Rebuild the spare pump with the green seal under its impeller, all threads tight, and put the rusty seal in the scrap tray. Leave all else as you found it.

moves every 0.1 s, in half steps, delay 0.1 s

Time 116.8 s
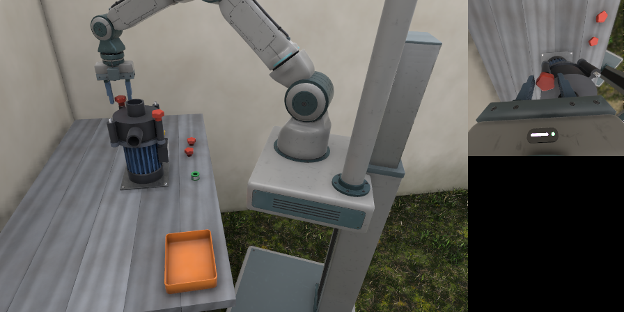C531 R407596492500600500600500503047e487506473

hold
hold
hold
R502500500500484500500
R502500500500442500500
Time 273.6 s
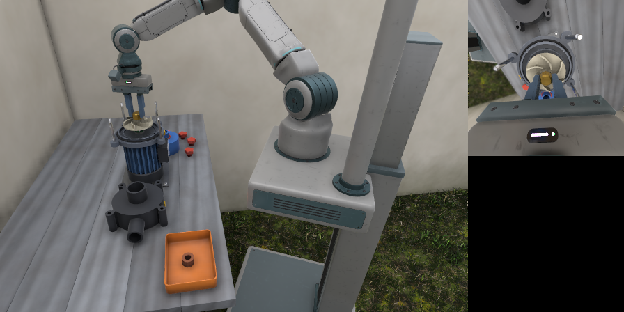C531 R424601477500600500405500531025e502511502

R498502498500630498500e497470460
R498502498500630498500
R498502498500630498500
R498502498500630498500e495476460
R498502498500628500500
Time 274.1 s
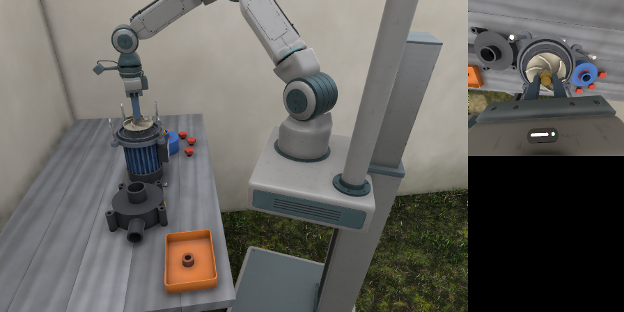C531 R424601477500600500488500599025e501503491

R498504500500628500500
R498504500500630500500
R498504500500630500500e493486463
R498504500500630500500
R498504500500630498500
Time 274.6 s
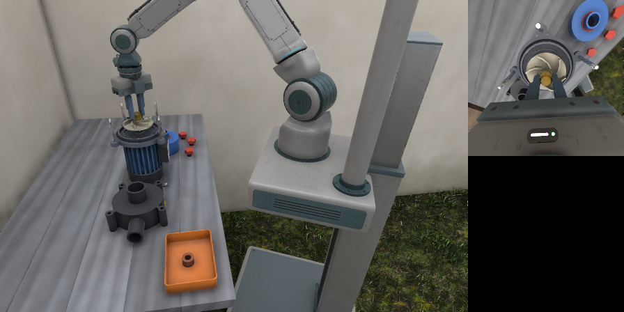C531 R424601476499600500584500554025e500498480

R498504500500630498500
R500504500500628500500e492492465
R500504502502628500500
R500504502502630498500
R500504502502630498500
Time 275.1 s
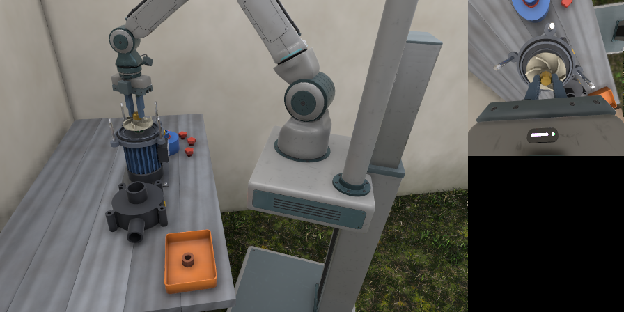C531 R424601476499600500585500447025e498496471

R500504502500630498500e490498467
R500506502500628498500
R502504502500598498500
R502504502502550498500
hold
